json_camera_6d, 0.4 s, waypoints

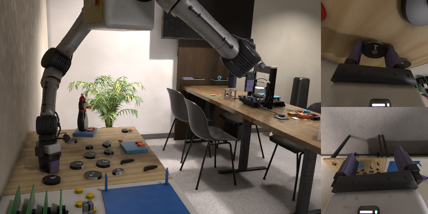R 351 -89 1323, -4 98 22, 45 21 -87, 94. L -444 239 1195, -3 98 21, 80 16 -58, 59. Base. Camera 1323, 4 -98 -22
{"right": {"position": [0.351, -0.089, 1.323], "rotation": [0.891, -0.067, 0.449, 0.452, 0.209, -0.867], "gripper": 0.094}, "left": {"position": [-0.444, 0.239, 1.195], "rotation": [0.603, -0.152, 0.784, 0.797, 0.156, -0.583], "gripper": 0.059}, "base": [0.000, 0.000, 0.000]}

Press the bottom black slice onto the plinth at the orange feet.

{"right": {"position": [0.351, -0.089, 1.323], "rotation": [0.891, -0.067, 0.449, 0.452, 0.209, -0.867], "gripper": 0.094}, "left": {"position": [-0.439, 0.218, 1.193], "rotation": [0.616, -0.149, 0.773, 0.787, 0.158, -0.596], "gripper": 0.048}, "base": [0.000, 0.000, 0.000]}
